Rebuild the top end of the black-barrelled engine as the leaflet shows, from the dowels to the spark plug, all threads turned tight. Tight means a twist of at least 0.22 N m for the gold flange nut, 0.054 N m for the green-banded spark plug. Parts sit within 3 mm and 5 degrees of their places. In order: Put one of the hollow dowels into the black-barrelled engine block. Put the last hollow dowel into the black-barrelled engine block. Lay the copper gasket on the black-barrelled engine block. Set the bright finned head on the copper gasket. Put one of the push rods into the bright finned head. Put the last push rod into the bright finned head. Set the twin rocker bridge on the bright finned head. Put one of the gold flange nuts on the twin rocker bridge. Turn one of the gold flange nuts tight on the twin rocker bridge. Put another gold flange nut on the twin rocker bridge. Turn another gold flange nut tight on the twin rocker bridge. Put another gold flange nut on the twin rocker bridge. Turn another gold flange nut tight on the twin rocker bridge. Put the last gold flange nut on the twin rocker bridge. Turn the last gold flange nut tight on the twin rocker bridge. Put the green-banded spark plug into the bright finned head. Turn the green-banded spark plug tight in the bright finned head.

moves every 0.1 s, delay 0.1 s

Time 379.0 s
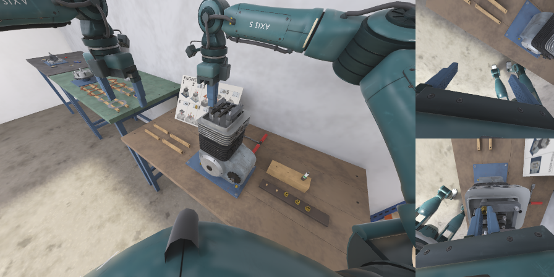C543 R504559355499600499556501583011e565511313 L438551347500600500594500465110e400501282 E493543

R499501501500559500500
R499501501500559500500e497490496
R499501501500559499500
R500501501500559499500
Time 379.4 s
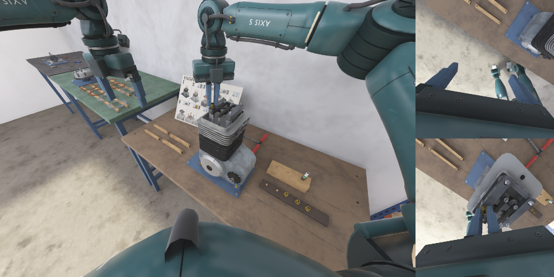C543 R503558355498600499600502508011e564508312 L438551347500600500594500465110e400501282 E493543

R500501501500559500500
R500501501500560500500
R500501501500559499500
R500501501500558499500
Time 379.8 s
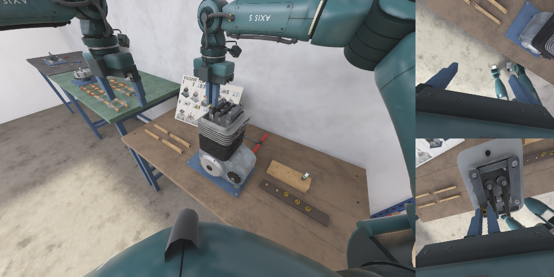C543 R503558355498600499568501427011e563504310 L438551347500600500594500465110e400501282 E493543

R501501501500550499510
R501501501500526500500e498493497
R500500501500507500500
hold
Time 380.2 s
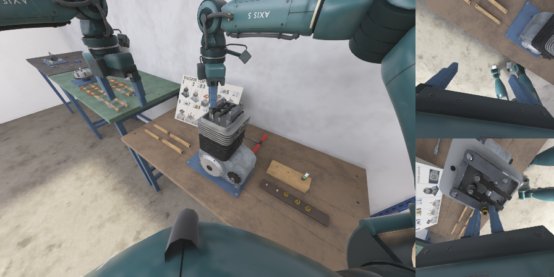C543 R504559355499600499508499400021e562501308 L438551347500600500594500465110e400501282 E493543

R500500500500491500500
R500500500500468500500
R500500500500449500500
R500500500500442501500
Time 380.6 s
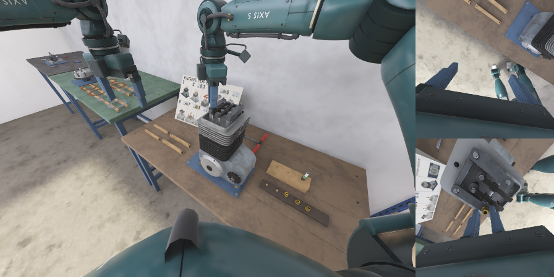C543 R503559355499600499528500404021e562502309 L438551347500600500594500465110e400501282 E493543

R500500500500442501500
R500500500500441500500
R500500500500441500500
R500500500500441501500
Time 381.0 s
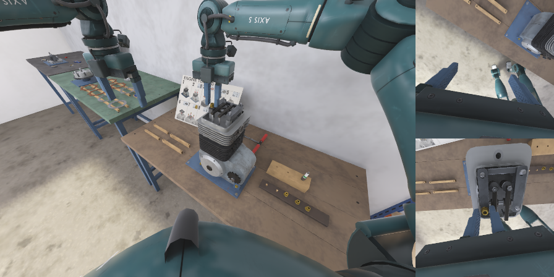C543 R503559355499600499592501462021e564507311 L438551347500600500594500465110e400501282 E493543

R500500500501442501500e502505502
R500500499501442500500
R500499499500441500500
R500500500500441500500
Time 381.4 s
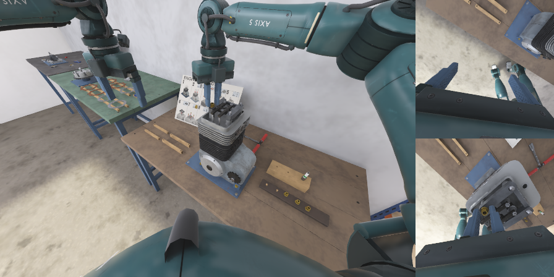C543 R503559355499600500588501548021e565509312 L438551347500600500594500465110e400501282 E493543

R500501500500441500500
R500500500500441500500
R500500500500442500500
R500500500500442500500e501504501
